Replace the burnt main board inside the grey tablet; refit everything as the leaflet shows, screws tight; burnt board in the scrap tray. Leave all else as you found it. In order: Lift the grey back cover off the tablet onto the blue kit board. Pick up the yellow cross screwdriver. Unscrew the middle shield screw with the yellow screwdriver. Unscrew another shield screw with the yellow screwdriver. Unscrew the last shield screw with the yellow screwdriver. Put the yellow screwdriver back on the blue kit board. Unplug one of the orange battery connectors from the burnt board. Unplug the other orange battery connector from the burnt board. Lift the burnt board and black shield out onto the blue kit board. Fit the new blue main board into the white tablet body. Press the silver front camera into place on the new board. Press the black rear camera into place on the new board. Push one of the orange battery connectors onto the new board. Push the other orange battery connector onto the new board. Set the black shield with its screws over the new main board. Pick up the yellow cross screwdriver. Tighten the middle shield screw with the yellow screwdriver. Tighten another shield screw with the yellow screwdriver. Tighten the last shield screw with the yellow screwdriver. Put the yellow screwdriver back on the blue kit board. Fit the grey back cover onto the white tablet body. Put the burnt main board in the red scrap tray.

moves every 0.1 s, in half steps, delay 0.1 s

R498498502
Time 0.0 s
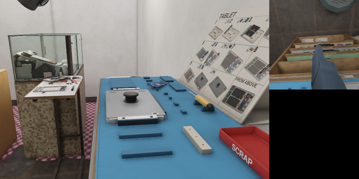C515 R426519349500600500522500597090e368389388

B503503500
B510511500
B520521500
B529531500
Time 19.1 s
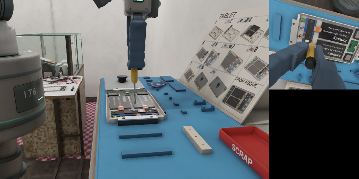C515 R496523371500600500503500600013e430401410

R502498494500622498500
R502498494500622498500
R501500492500622500500
R501500492498622500500
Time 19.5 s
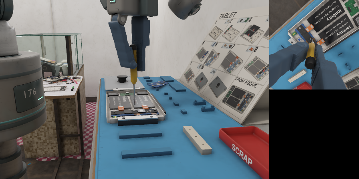C515 R496523369500600501580499560013e430402409

R499498492498622500500
R497498492498622500500
R495498492500622500500
R496498494498622500500
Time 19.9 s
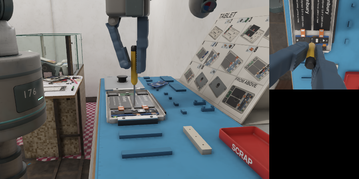C515 R496524367500600500597500475013e430403408

R494496496498622500500
R492496499498622500500
R492498499500622500500
R492502501500622500500
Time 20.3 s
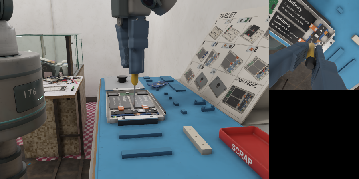C515 R495524366500600500541500409013e430403407

R492506503500614500500
R494504504500574500500
R496500502500528502500
hold
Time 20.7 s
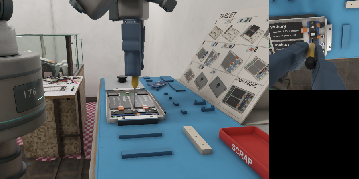C515 R494525366500600500476500403013e430403407

R500496502500500500500
R500496504
R498502502
R498508502500494500500
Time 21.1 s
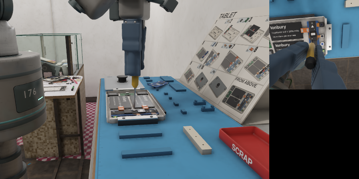C515 R494525366500600500476500403013e430403407

R500506502500452500500
R502502502500408500500
R504500504500384500500
R504500504500380500500
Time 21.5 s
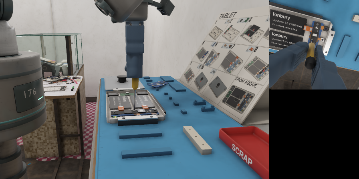C515 R495526366500600500519500402013e431404406

R502500506500380498500
R503500508500380498500
R501500508500380498500
R501500508500380500500
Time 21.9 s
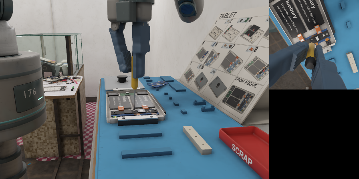C515 R496526366500600500588500452013e431404407

R499500508500380500500
R499500508500380500500
R497500508500380500500
R494500506502380500500
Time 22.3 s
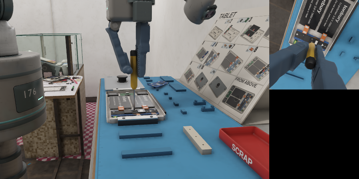C515 R496526368500600499593500536013e431404407

R494500506502380500500
R492500507500380500500
R492500505500380500500
R492500503500380500500
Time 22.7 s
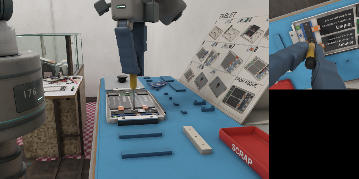C515 R495526369500600500532500595013e431403408

R492500503500380502500
R492500501500380500500
R492500501500380500500
R494500498500380500500
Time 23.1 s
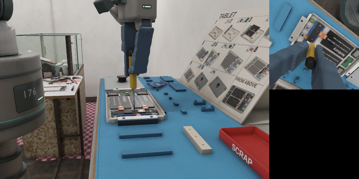C515 R494526369501600500447500585013e430402408

R496500498498380502500
R496500496498380502500
R496500496500380500500
R498500496500380500500
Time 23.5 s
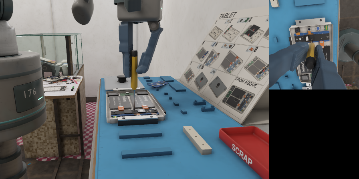C515 R494526368500600500401500514013e430403408

R500500496498380500500
R500500498498388500500
R500500500498428500500
R498500502500472498500
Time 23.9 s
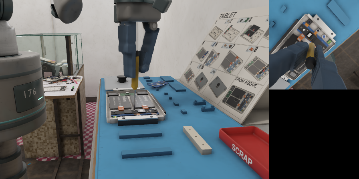C515 R494526366500600500422500437013e430403407

hold
R498500502500500500500
hold
hold
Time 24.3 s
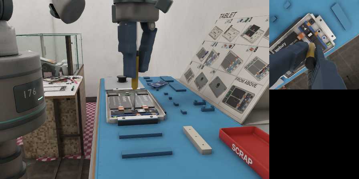C515 R494526366500600500426500433013e430403407

R498492502
R498486502500506498500
R496486504500532500500
R494492506500564500500
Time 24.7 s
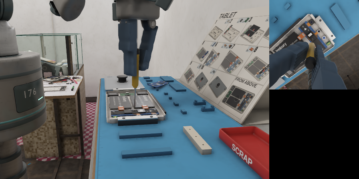C515 R494525366500600500423500436013e429402407

R497498508500592500500
R499498508500610500500
R501496508500620500500
R501496508500622500500
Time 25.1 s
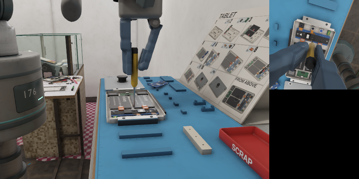C515 R493525367500600500400500501013e429402408

R501498508502622500500
R503498508502622500500
R504496506500622500500
R504496504500622498500
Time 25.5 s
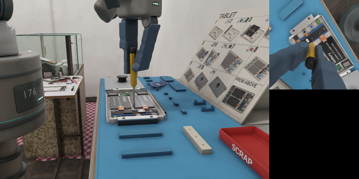C515 R494525368500600500438499579013e429402408

R504498504500622498500
R504498502500622498500
R504498500500622500500
R504496500500622500500
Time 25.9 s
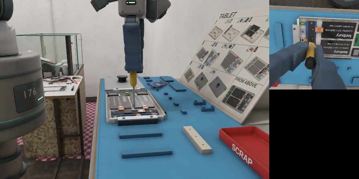C515 R496525368500600500523500597013e430402408

R502496498500622498500
R502496498498622498500
R500496496498622500500
R500498496500622500500
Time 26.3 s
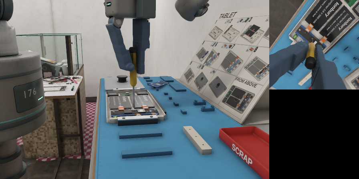C515 R496525368500600500590500543013e430403408

R500498496500622500500
R498498496498622500500
R496498496498622500500
R494500498498614500500
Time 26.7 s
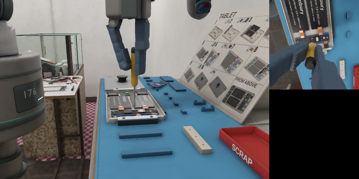C515 R496525366500600500590500457013e431403407

R494500500500574500500
R496500502
R498504502
R500508502498492500500
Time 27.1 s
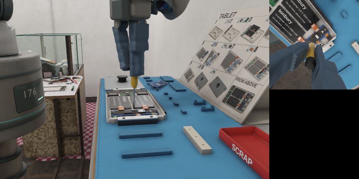C515 R496525366500600500563500422013e430403407

R502504504500454500500
R502502506500410500500
R503502508500386500500
R501502508500380498500
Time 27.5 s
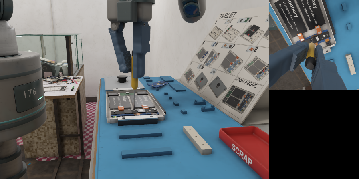C515 R496526366500600500590501456013e431404407

R499502508500380498500
R499502508500382500500
R497502508500382500500
R494500506500382500500
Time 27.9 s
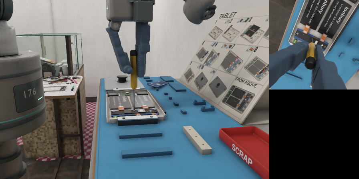C515 R497526368500600500592501540013e432404407

R494500506500380500500
R494502504500380500500
R492502505500382500500
R492502503500382500500
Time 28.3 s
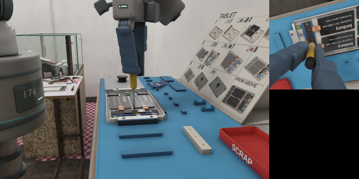C515 R496526369500600500528500596013e431403408

R492502503500382500500
R494502500500380502500
R494502498500380502500
R494502498500382500500
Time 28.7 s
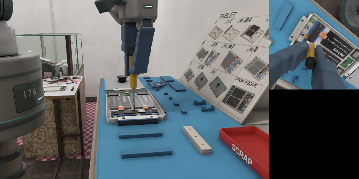C515 R494526369500600500445500584013e430403408

R494502498500382500500
R496502496498382500500
R498502496498382500500
R498502496500382500500
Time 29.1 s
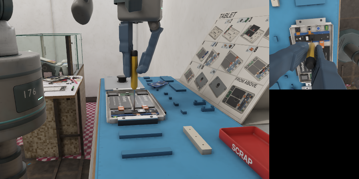C515 R494526368500600500401500513013e430403407

R500502496498380500500
R500502498498388498500
R500502500498430498500
R498502500498474498500
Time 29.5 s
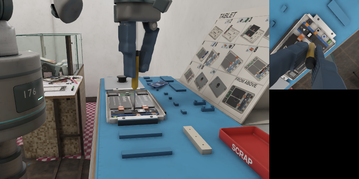C515 R494526366500600500423500437013e430403407

R498502502
R498502502500500500500
hold
hold
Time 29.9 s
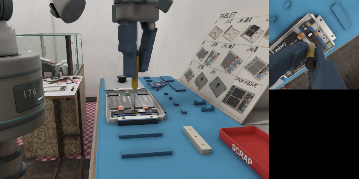C515 R494526366500600500426500433013e430403407

R498494502
R498486502498506500500
R498486504498532500500
R496492506500562498500
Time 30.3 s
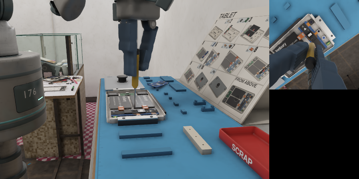C515 R494525366500600500423500436013e430403407

R497496508500592498500
R497496508502612500500
R499496508502620500500
R501498508502622500500
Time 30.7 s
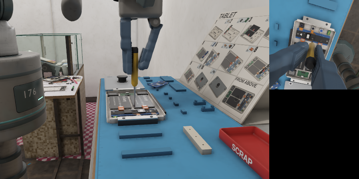C515 R494524367500600500400500501013e429402408

R503498508500622500500
R503498508500622500500
R502496506500622500500
R504496504500622498500
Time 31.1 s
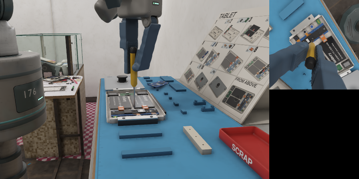C515 R494525369500600500438500579013e429402408

R504498504500622498500
R504498502500622498500
R504498500500622498500
R504496500500622498500
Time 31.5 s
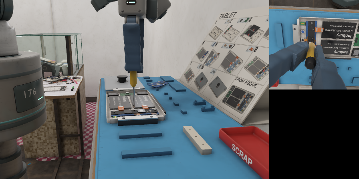C515 R496524368500600500523500597013e430402408

R502498498500622500500
R502496498500622500500
R502498496500622498500
R500496496498622498500
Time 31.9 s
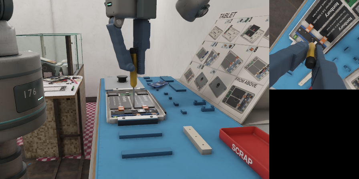C515 R496525368500600500590500543013e431403408

R496496496498622500500
R496496496498622500500
R496498496500622500500
R496500498500614500500
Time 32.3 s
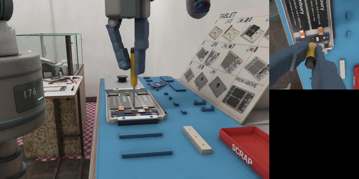C515 R496525366500600500590500457013e430403407

R496502500500574500500
hold
R498504502
R498506502500492500500
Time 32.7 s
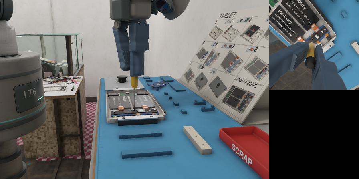C515 R496525366500600500563500422013e430403407

R500506504500454500500
R502504506498410500500
R503504508498384500500
R501504508500380500500
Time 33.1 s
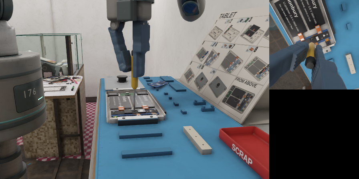C515 R496526366500600500590500456013e431404407

R499504508500380500500
R499504508500380500500
R497504508500380500500
R496504506502380500500
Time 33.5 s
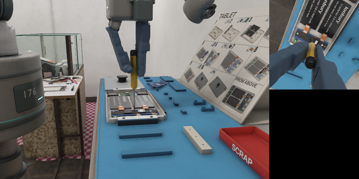C515 R497526368500600499592500540013e431404408

R494504506502380500500
R494504504500380500500
R492504505500380500500
R492504503500380500500
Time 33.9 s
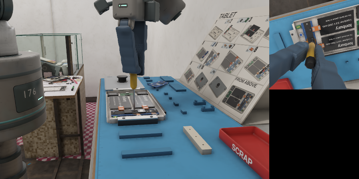C515 R496526369500600500529500596013e431403408

R492504503500382500500
R492504501500382500500
R494504500500380500500
R494504498500380500500
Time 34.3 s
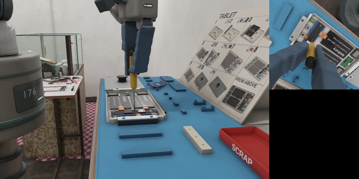C515 R494526369500600500446500584013e430403408

R494504498498380500500
R496504496498380500500
R496504496498380500500
R498504496500380500500
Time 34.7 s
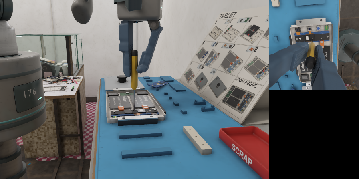C515 R494526368500600500401500513013e430402408

R500504496498380500500
R500504498498388500500
R500504500498428498500
hold
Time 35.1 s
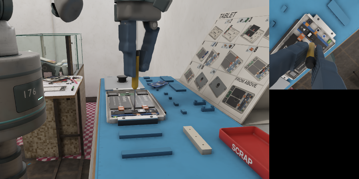C515 R494526366499600500422500437013e430403407

R498504502
hold
R498502502
R498494502
R498486502500504500500
R498486504500530500500
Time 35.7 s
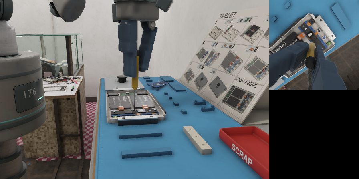C515 R494525366500600500425500434013e430403407

R496492506500562500500
R497498508500592500500
R499496508500612500500
R499496508500620500500
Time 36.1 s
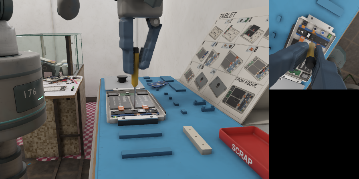C515 R494524367500600500402500479013e429402408

R501496508500622500500
R503498508502622500500
R502498506502622500500
R502498504500622498500
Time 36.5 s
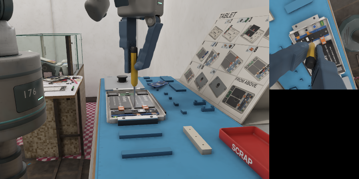C515 R494524368500600500422499563013e429402408

R504498504500622498500
R504496504500622498500
R504496502500622500500
R504498502500622500500
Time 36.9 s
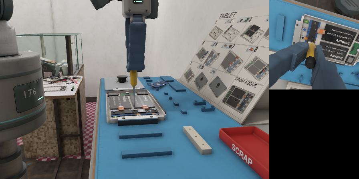C515 R495524368500600500501500600013e430402408

R504498500500622500500
R502498498500622498500
R502496496498622498500
R500496496498622500500
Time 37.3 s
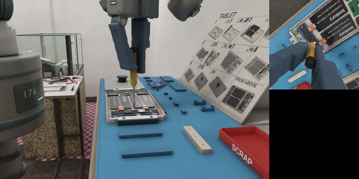C515 R496524368500600501578499562013e430403408

R500496496500622500500
R498498496500622500500
R496498496498622500500
R494498498498622500500
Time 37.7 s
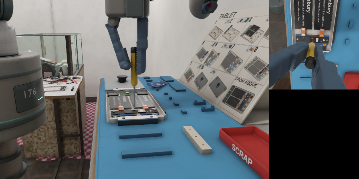C515 R496524366500600501597500478013e431403407

R494500500498614500500
R496500500498574500500
R498500500
R498504502500504500500
